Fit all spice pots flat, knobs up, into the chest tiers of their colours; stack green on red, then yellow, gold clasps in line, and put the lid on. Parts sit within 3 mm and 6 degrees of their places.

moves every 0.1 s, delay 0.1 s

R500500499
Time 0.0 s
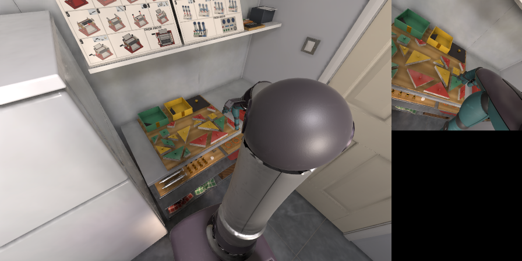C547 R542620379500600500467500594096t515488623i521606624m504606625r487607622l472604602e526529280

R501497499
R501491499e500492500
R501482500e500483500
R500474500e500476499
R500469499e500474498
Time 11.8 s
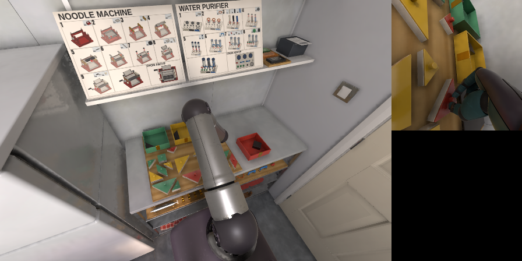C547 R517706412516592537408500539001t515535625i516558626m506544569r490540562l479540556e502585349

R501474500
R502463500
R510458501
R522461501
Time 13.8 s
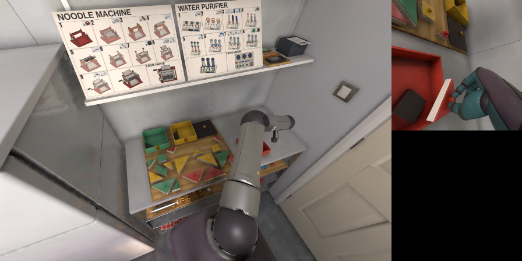C547 R605690421517592536410500543001t515536625i516559626m506544569r490541560l479540555e556600351

hold
hold
Rt502506498m500500499
hold
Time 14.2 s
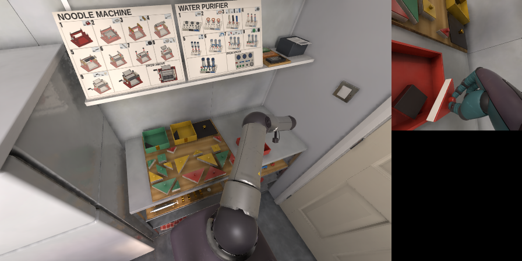C547 R606690421518591537410500543001t515536625i516559626m506544569r490541560l479540555e558601351

R499498499
hold
hold
hold
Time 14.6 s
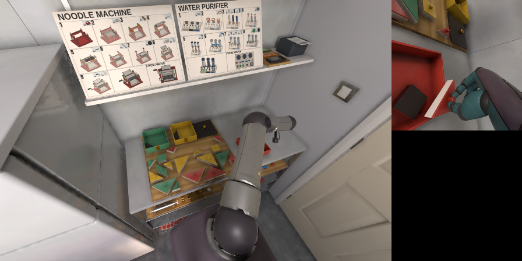C547 R606690421518591537410500543000t517536625i516559626m506544568r490541560l479540555e558601351

R500499499500496501500
R501500499501492501500
R502501499501489501500
R503501499501488501500t499505499
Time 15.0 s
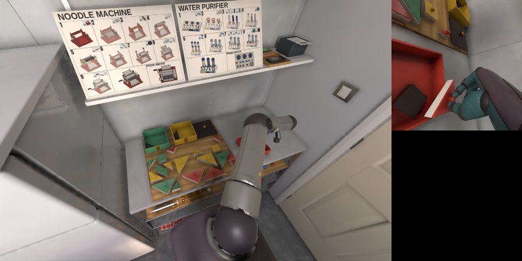C547 R606690421516591537408500540000t517536625i516559626m506544568r490541560l479540555e559603350

R502500499501491501500
hold
R499499499
hold
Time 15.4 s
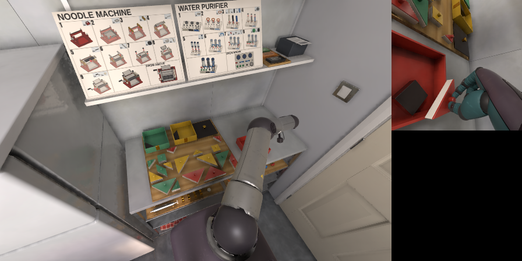C547 R607691421511591540405498530001t516536625i516559626m506544568r490541560l479540555e564607349

hold
hold
R499501499500502500500
R499503499500504500500
R499507499
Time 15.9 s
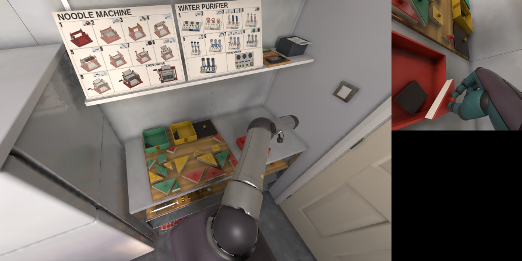C547 R607691422511591540405498530001t516536625i516559626m506544568r490541560l479540555e564607349

R500511499
R500515500500501500500
R501517501
R500517501
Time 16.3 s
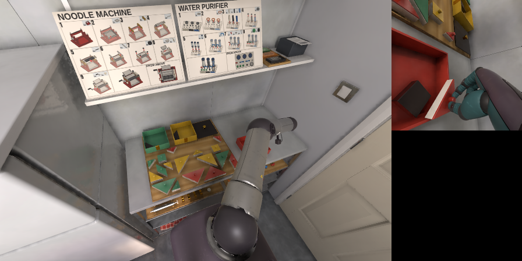C547 R607695422512591539406498533001t516536625i516559626m506544568r490541560l479540555e564609349

R500516500
R500511499
hold
hold
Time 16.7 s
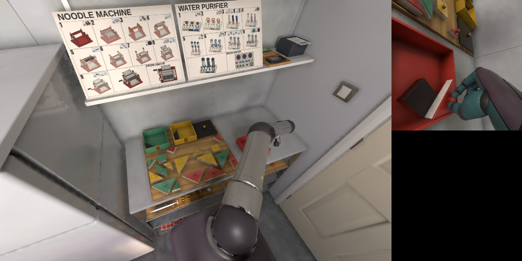C547 R607700422512591539406498533001t516536625i516559626m506544568r490541560l479540555e565613349

hold
hold
R499504499
R499509499
R499511499
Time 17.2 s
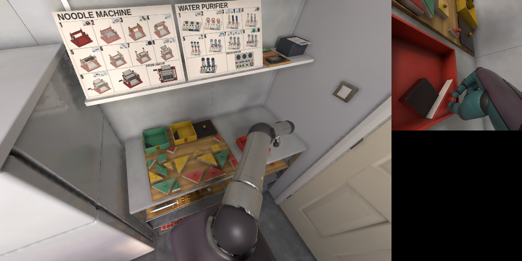C547 R607701422512591539406498533001t516536625i516559626m506544568r490541560l479540555e566614348

R500509499
R500505499
hold
hold
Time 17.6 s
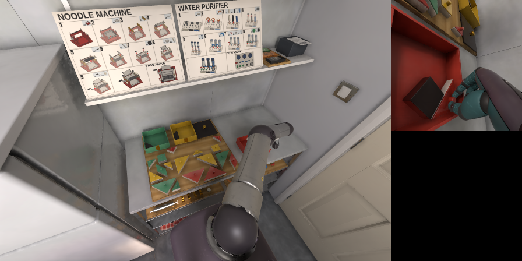C547 R607705422512591539406498533001t516536625i516559626m506544568r490541560l479540555e567616348

hold
R499500499t500503499i500497499
Rt500499500i500499500
Rt500498500i500502500
R499499499t500496500i500504500
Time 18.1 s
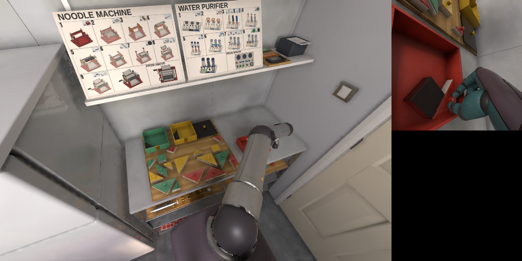C547 R607705422512591539406498533002t516535625i516559626m506544568r490541560l479540555e567617348

R499494499t500491499i499509499m500500502r500500501l500500501e497498502
R499486498t500493499i499507499m500499503r500500502l500500502e494494504
R497474499t499496500i499504500m500499504r500500503e491482504
R493466499499501500500m500499503l500500502e485473505
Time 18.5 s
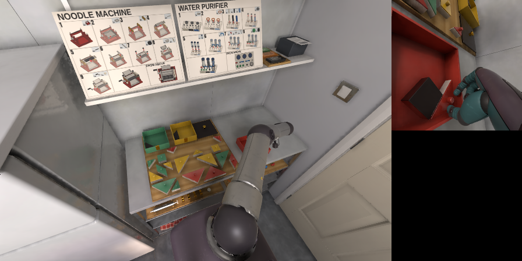C547 R607703422512591539406498533013t516527624i515566625m506544570r490541562l479540556e566616348

R478467500496504501500i500499500m500500502r500500502l500500502
R460474501492507502500t500501500m500500502r500500502
R439485503489510504500m500501502
R424495503487512505500l500499501e439471513
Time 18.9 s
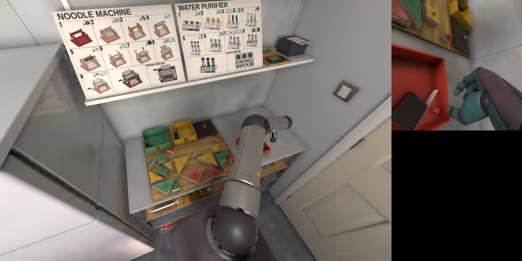C547 R599693423513593534408499538012t515527625i515566625m507543573r490541565l478540558e558605351

R415501503486513506500r500499501e436479512
R412503503485514507500
R412503504485514508500l501500500
R415504503486514508500
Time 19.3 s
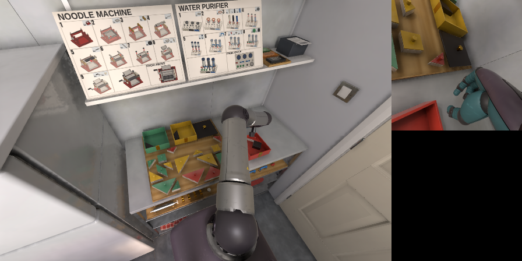C547 R571694424509598517415499552012t515528625i515566625m507544574r490540566l478539559e538597355

R424508503488512508500e455498500
R436513502490510507500
R457515501493507505500
R476514500
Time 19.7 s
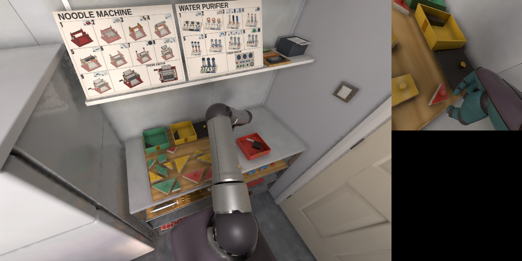C547 R546697425502600502423500563012t515528625i515566625m507544574r490540566l479539559e522595356

R491510499
hold
hold
hold
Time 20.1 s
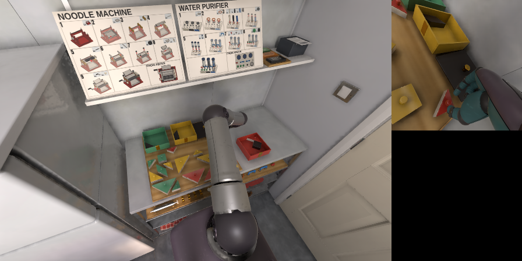C547 R542700425500600500424500565012t515528625i515566625m507544574r490540566l479539559e520597356

hold
R500508499t500506500i500496500
R500516499
R500518499t500506500i500496500
Rt500506500i500495500
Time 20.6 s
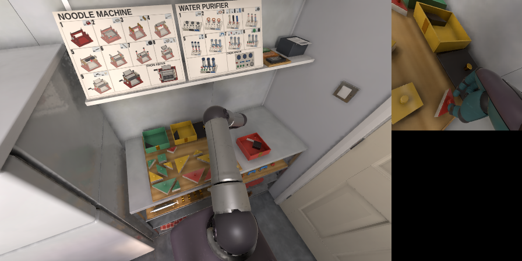C547 R542704425500600500424500565006t515533625i515563625m507544574r490540566l479539559e520598356

R500504499t500505499
R500501499t500506499i501495500
Rt500503499i500498499
Rt500505498i501495498m500500498r500500498l500500499
Rm500500497r500500497l500500498
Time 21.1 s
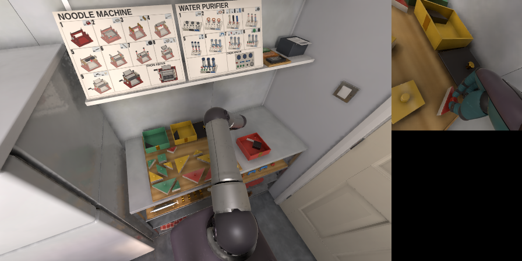C547 R542706425500600500424500565001t515536625i516560626m507544574r490540566l479539559e521600357

Rl500500497
Rt500504499m500500497r500500497
hold
Ri500496499m500500497r499501498l500501499
R500498499
R500493499
R500486499500501500500
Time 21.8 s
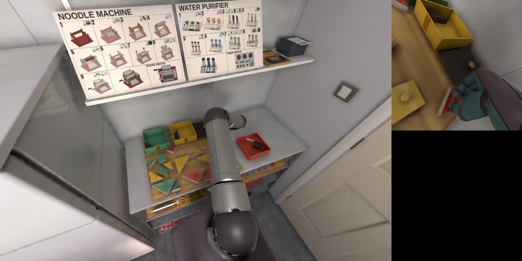C547 R542706425500600500424500565001t515536624i516559625m507544569r490541561l479540556e521600357

R502473499500502500500
R504463498500505500500e492476494
R513462496500514500500e491472492
R522467494500524500500e491471491
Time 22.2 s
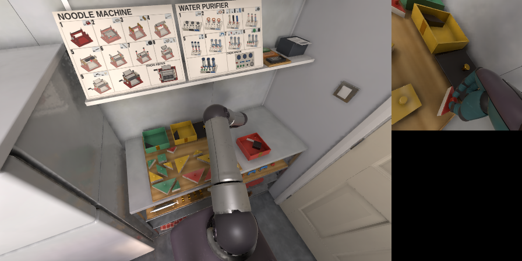C548 R543699425500600500426500567001t515536624i516559625m507544569r490541561l478540555e520595355

R534478491500537500500e492474491
R542487490500546500500e491478491
R548494488500551500500e490483492
R549496488500553500500e489488494
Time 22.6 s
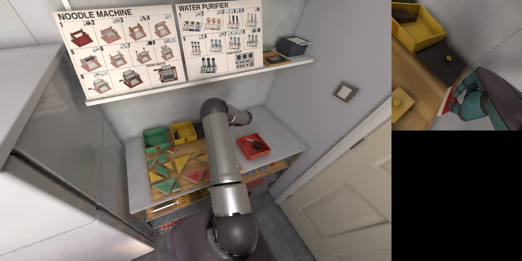C547 R552690423500600500454500589001t515536624i516559625m507544569r490541561l478540555e517586352

R550497487500554500500e488492495
R549498487500554500500e489496497
R545498488500549499500e490500498
R540498490500545499500e496500499
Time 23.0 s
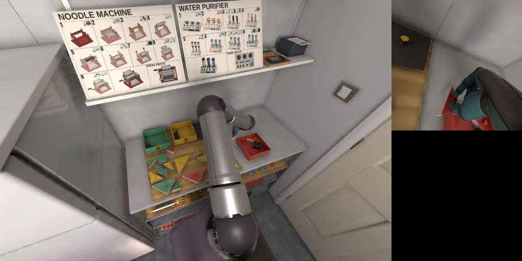C547 R569690419499600500514500599001t515536624i516559625m507544569r490541561l478540555e514582351

R537499491500541499500e499501500
R535499492500538499500e490514504
R534499493500536499500e475533507
R534499493500536499500e466554510
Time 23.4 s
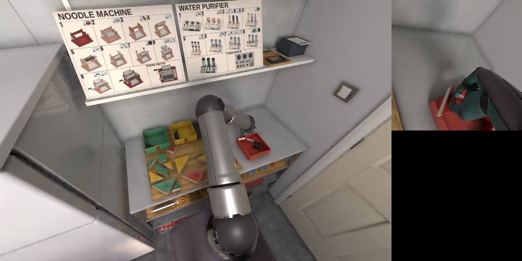C547 R582689416499600500560501580001t515536624i516559625m507544569r490541561l478540555e512583351

R534500492500538499500
R533501492500538499500
R525502493500530499500t502504499l501500499
R517503495500519499500
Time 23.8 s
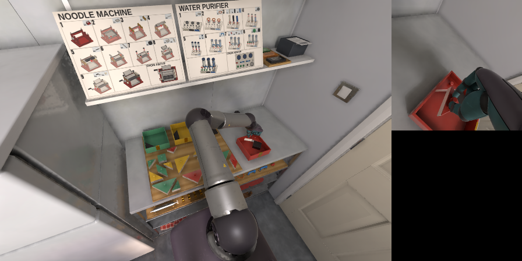C547 R592690413499600500585501553001t515536624i516559625m507544569r490541561l478540555e503601354

hold
hold
R501500499
R500500499
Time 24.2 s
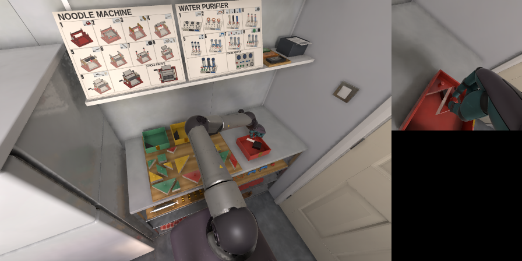C547 R597691412500600500594500533001t516536624i516559625m507544569r490541561l479540555e502609355

hold
Rt499505499
hold
R500500499
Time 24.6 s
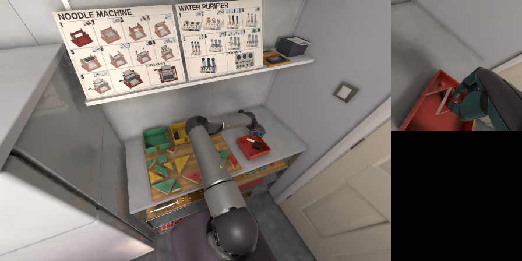C547 R597691412500600500594500533001t516536624i516559625m507544569r490541561l479540555e502609355

R499502499499496500500
R498505499499494500500
R498508499499494500500
R499512499
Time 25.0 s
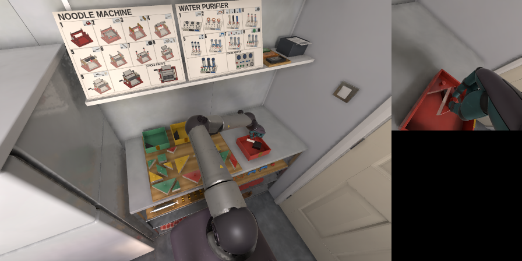C547 R597692412500600499593500537000t515536625i516559625m507544569r490541561l479540555e503609355

R500515500
R500518499
R500519499
R501518499e502514501
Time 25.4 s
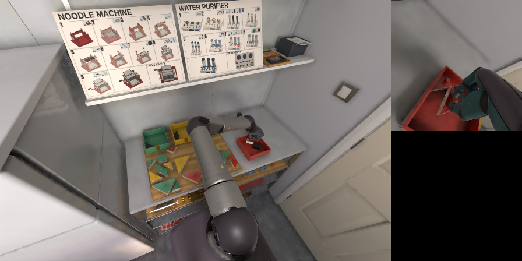C547 R597697412500600498592501539000t515536625i516559625m507544569r490541561l479540555e504610355

R502517499e502516501
R502516498e502515501
R502512499e503510501
R501509499
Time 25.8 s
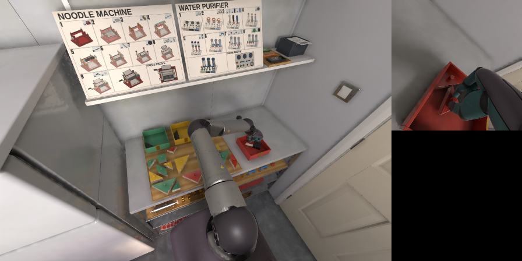C547 R597703412500600498592501539000t515536625i516559625m507544569r490541561l479540555e505615356

hold
hold
hold
R500500499t501504499
Rt500502500i500498500
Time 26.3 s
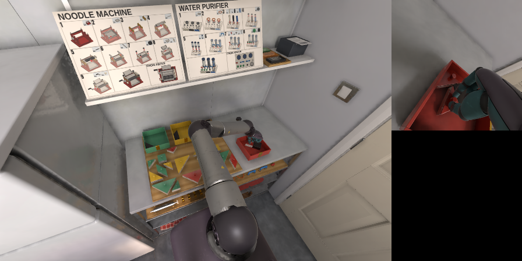C547 R597705412500600498592501539000t515536625i516559625m507544569r490541561l479540555e506616356

Rt500499500i500501500
R500499499t500497500i500503500
R500494499t500495500i500505500
R500487499t500492500i499507500m500500502r500500502l500500502
R499475498t500494500i500504500m500499503l500499502
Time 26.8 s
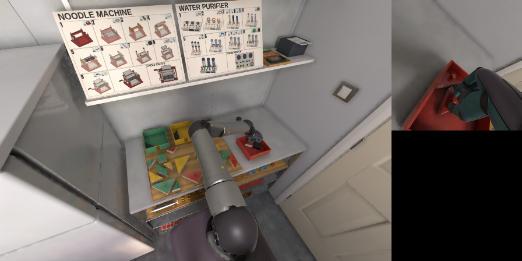C547 R597705412500600498592501539006t515532625i516563626m507544569r490541561l479540555e506616356

R496467496i500501500m500499504r500500503l500499504
R486468487500499500500
R474474477500498500500m499500502r500500502e471470488
R458485464500496500500m499501502r500500502e460466481
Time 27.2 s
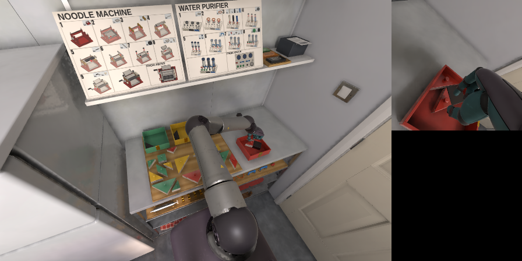C547 R596696411500600498592500539012t515528625i516566626m507543572r490541564l478539558e503609355

R446493455500496500500e455463475
R439500449500495500500e455460470
R436502446500495500500e460458467
R436504445500495500500e466456465
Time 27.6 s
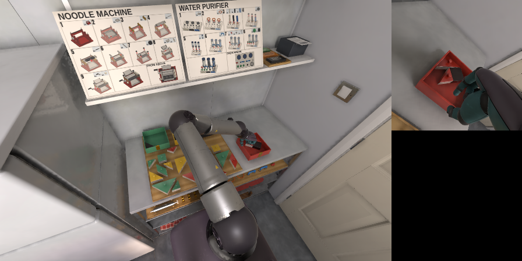C547 R577692396500600499590500544012t515528625i516566626m506544574r490541565l478539559e489596348

R436504445500495500500e472456463
R436504445500495501500e463471459
R436504445500494501500e448491451
R437504445500494500500e439505443
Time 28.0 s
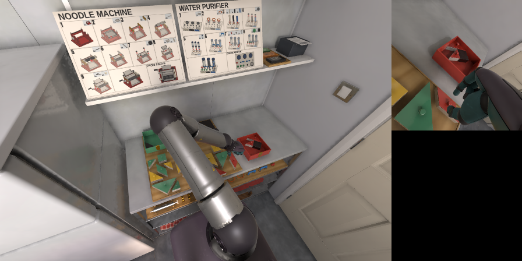C547 R555694379500600500587500549012t515528625i516566626m506544574r490541565l478539559e478581336

R439505447500495500500e443507438
R446508453500496500500e455507442
R456512461500497501500e465510451
R472515474e476514468
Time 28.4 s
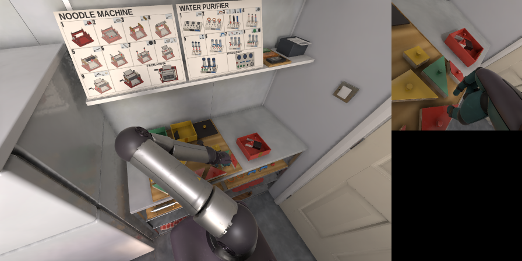C547 R535696363501600501584499554012t515528625i516566626m506544574r490541565l478539559e458584316

R485515485499498501500e485517483
R495510494
hold
R501501499500500500500
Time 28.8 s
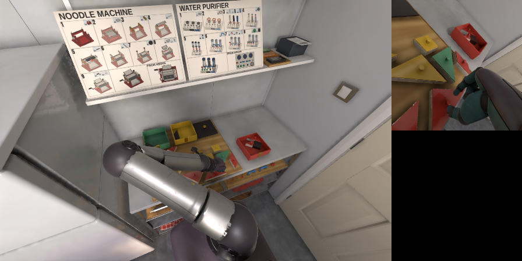C547 R529700358500600500583500556012t515528625i516566626m506544574r490541565l478539559e451589307

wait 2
R501500500
hold
R501505500t500506500i500495500
R501514500
R501518500t500506500i500494500
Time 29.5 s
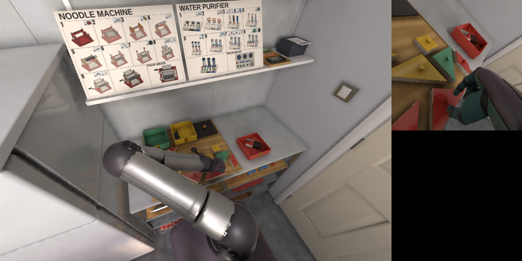C547 R529701358500600500583500556011t515528625i516565626m506544574r490541565l478539559e451590308

R501515500t500506500i501494500
R501508500t500506500i501494500
Rt499506500i500495500
Rt500504498i500495498m500500499
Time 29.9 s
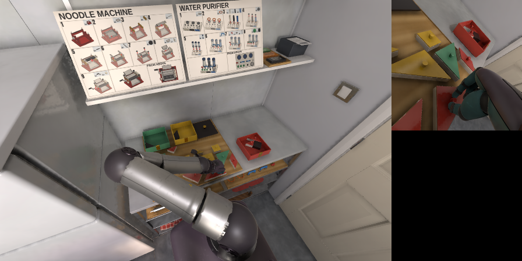C547 R529706358500600500583500556001t515535625i516559626m506544574r490541565l478539559e449597307

Rt500505498m500500497r500500498l501500498
Ri501495498r500500497
Rm500500497l501500497
Rm500500497r500500497
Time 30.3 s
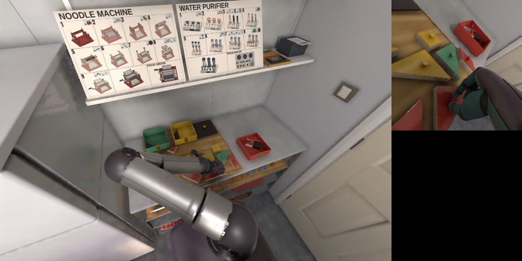C547 R529706358500600500583500556001t515535625i516558626m506544572r490541564l479539558e449597307

hold
Rt501505498r500501498l500501499
hold
R501497499
R501491499
R502481500
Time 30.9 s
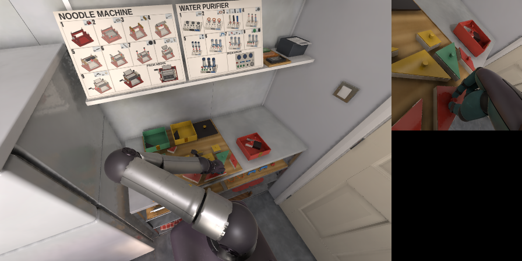C547 R529706358500600500583500556001t515535624i516558626m506544569r490541561l479540555e449597307

R505469501
R514464506
R529466514
R546474523e519496532
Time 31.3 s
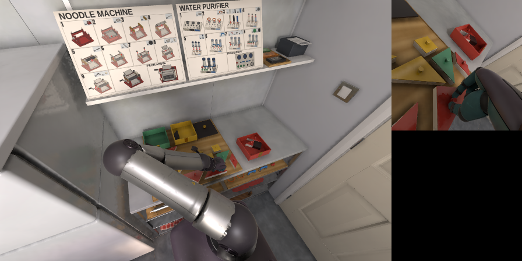C547 R529699358500600500583500556001t515535624i516558626m506544569r490541561l479540555e453586308

R562483531e521519547
R573489536e530530559
R579493539
R580495539
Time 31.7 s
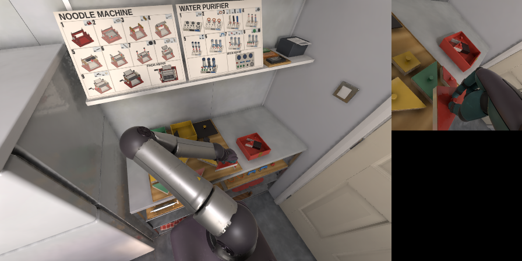C547 R548691368500600500583500556001t515535624i516558626m506544569r490541561l479540555e461588322

R580496539
R580497539
R580497540e567518547
R576498538e566517539
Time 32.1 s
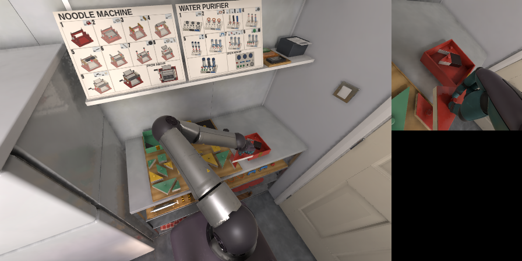C547 R574690381500600499583500556001t515535624i516558626m506544569r490541561l479540555e479596342

R570499535e562517531
R556502527e551515522
R538503519e536513514
R521504510
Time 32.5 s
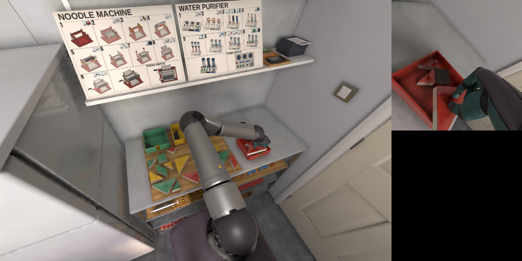C547 R598690392500600499583501556001t515535624i516558626m506544569r490541561l479540555e500601353

hold
hold
hold
hold
